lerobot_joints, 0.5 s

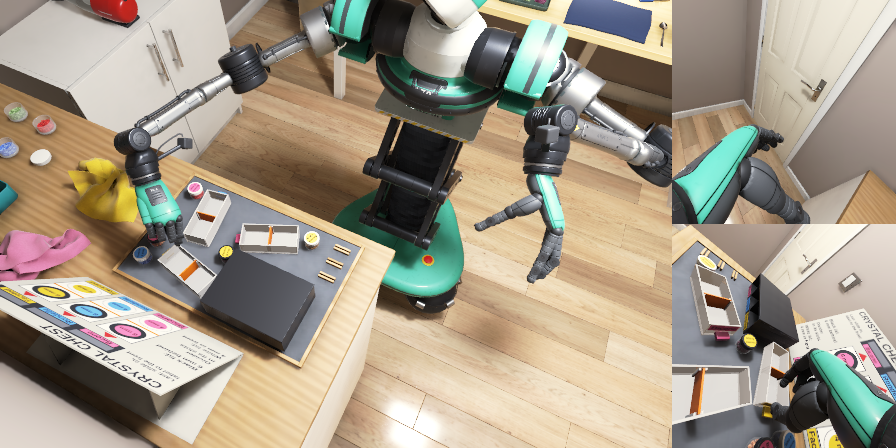R joints 72 46 -42 51 93 -73 -72, 657 -371 85, 22 -1 -97, 47 88 10, 13, tips 15 27 124, 15 66 126, 6 44 75, -10 40 66, -21 39 59. L joints 71 74 -36 133 54 -97 134, 499 280 294, 66 -38 -65, -36 -92 17, 96, tips 15 12 123, 21 -106 124, 4 -106 125, -13 -107 122, -28 -104 102. Torso joints 237. Base. Camera 960 190 976, -47 -24 -85, -45 89 0
{"right_j1.pos": 71.9, "right_j2.pos": 45.6, "right_j3.pos": -42.5, "right_j4.pos": 51.3, "right_j5.pos": 93.5, "right_j6.pos": -73.0, "right_j7.pos": -72.4, "right_grip.pos": 14, "right_thumb_x.pos": 14.9, "right_thumb_y.pos": 26.7, "right_thumb_z.pos": 124.2, "right_index_x.pos": 15.1, "right_index_y.pos": 66.3, "right_index_z.pos": 125.6, "right_middle_x.pos": 5.8, "right_middle_y.pos": 44.0, "right_middle_z.pos": 74.6, "right_ring_x.pos": -9.5, "right_ring_y.pos": 40.1, "right_ring_z.pos": 65.5, "right_little_x.pos": -21.5, "right_little_y.pos": 39.2, "right_little_z.pos": 59.3, "left_j1.pos": 70.6, "left_j2.pos": 73.5, "left_j3.pos": -36.1, "left_j4.pos": 133.0, "left_j5.pos": 53.5, "left_j6.pos": -96.6, "left_j7.pos": 133.8, "left_grip.pos": 100, "left_thumb_x.pos": 15.0, "left_thumb_y.pos": 12.0, "left_thumb_z.pos": 123.1, "left_index_x.pos": 21.1, "left_index_y.pos": -105.7, "left_index_z.pos": 124.2, "left_middle_x.pos": 4.0, "left_middle_y.pos": -106.2, "left_middle_z.pos": 125.3, "left_ring_x.pos": -12.6, "left_ring_y.pos": -106.9, "left_ring_z.pos": 121.5, "left_little_x.pos": -28.2, "left_little_y.pos": -104.4, "left_little_z.pos": 102.2, "t1.pos": 237.1, "forward.pos": 0.0, "left.pos": 0.0, "turn_left.pos": 0.0}

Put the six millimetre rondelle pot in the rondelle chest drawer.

{"right_j1.pos": 70.7, "right_j2.pos": 52.3, "right_j3.pos": -41.6, "right_j4.pos": 52.3, "right_j5.pos": 92.8, "right_j6.pos": -77.4, "right_j7.pos": -61.0, "right_grip.pos": 26, "right_thumb_x.pos": 14.8, "right_thumb_y.pos": 17.2, "right_thumb_z.pos": 124.2, "right_index_x.pos": 15.4, "right_index_y.pos": 76.4, "right_index_z.pos": 125.6, "right_middle_x.pos": 5.7, "right_middle_y.pos": 43.9, "right_middle_z.pos": 74.4, "right_ring_x.pos": -9.5, "right_ring_y.pos": 40.1, "right_ring_z.pos": 65.6, "right_little_x.pos": -21.3, "right_little_y.pos": 39.1, "right_little_z.pos": 58.9, "left_j1.pos": 70.6, "left_j2.pos": 73.5, "left_j3.pos": -36.1, "left_j4.pos": 133.0, "left_j5.pos": 53.5, "left_j6.pos": -96.7, "left_j7.pos": 133.8, "left_grip.pos": 100, "left_thumb_x.pos": 15.0, "left_thumb_y.pos": 11.9, "left_thumb_z.pos": 123.1, "left_index_x.pos": 21.1, "left_index_y.pos": -105.6, "left_index_z.pos": 124.3, "left_middle_x.pos": 4.0, "left_middle_y.pos": -106.2, "left_middle_z.pos": 125.3, "left_ring_x.pos": -12.6, "left_ring_y.pos": -106.9, "left_ring_z.pos": 121.5, "left_little_x.pos": -28.2, "left_little_y.pos": -104.4, "left_little_z.pos": 102.2, "t1.pos": 237.1, "forward.pos": 0.0, "left.pos": 0.0, "turn_left.pos": 0.0}
